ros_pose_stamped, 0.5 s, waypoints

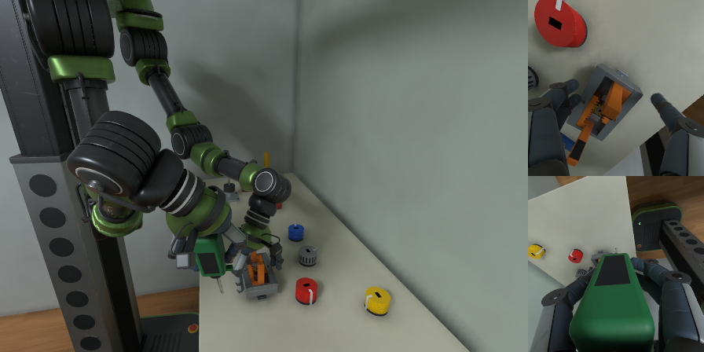R 324 -436 256, 8 37 -93, -100 9 -5, 35, tips 0 -27 145, 12 26 146, -12 26 146. L 420 -266 69, 10 2 -99, -84 -54 -10, 100, tips 0 59 146, 12 -59 147, -12 -58 147. Base. Camera 365 -823 538, 12 93 -34, 99 -12 0
right_pose: {position: {x: 0.3237, y: -0.4360, z: 0.2557}, orientation: {x: -0.667, y: 0.720, z: 0.113, w: 0.157}}
right_gripper: {position: 0.0355}
right_thumb: {thumb_x: 0.0000, thumb_y: -0.0267, thumb_z: 0.1449}
right_index: {index_x: 0.0115, index_y: 0.0259, index_z: 0.1459}
right_middle: {middle_x: -0.0115, middle_y: 0.0258, middle_z: 0.1459}
left_pose: {position: {x: 0.4204, y: -0.2656, z: 0.0693}, orientation: {x: -0.875, y: 0.481, z: -0.037, w: 0.035}}
left_gripper: {position: 0.1002}
left_thumb: {thumb_x: 0.0000, thumb_y: 0.0593, thumb_z: 0.1459}
left_index: {index_x: 0.0115, index_y: -0.0586, index_z: 0.1469}
left_middle: {middle_x: -0.0115, middle_y: -0.0575, middle_z: 0.1471}
base: {forward: 0.0000, left: 0.0000, turn_left: 0.000}

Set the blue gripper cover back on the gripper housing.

right_pose: {position: {x: 0.3236, y: -0.4359, z: 0.2568}, orientation: {x: -0.672, y: 0.716, z: 0.111, w: 0.153}}
right_gripper: {position: 0.0208}
right_thumb: {thumb_x: 0.0000, thumb_y: 0.0022, thumb_z: 0.1330}
right_index: {index_x: 0.0115, index_y: 0.0008, index_z: 0.1365}
right_middle: {middle_x: -0.0115, middle_y: 0.0023, middle_z: 0.1383}
left_pose: {position: {x: 0.4214, y: -0.2629, z: 0.1102}, orientation: {x: -0.873, y: 0.484, z: -0.040, w: 0.034}}
left_gripper: {position: 0.1024}
left_thumb: {thumb_x: 0.0000, thumb_y: 0.0595, thumb_z: 0.1456}
left_index: {index_x: 0.0115, index_y: -0.0596, index_z: 0.1468}
left_middle: {middle_x: -0.0115, middle_y: -0.0592, middle_z: 0.1468}
base: {forward: -0.0001, left: 0.0005, turn_left: 0.000}
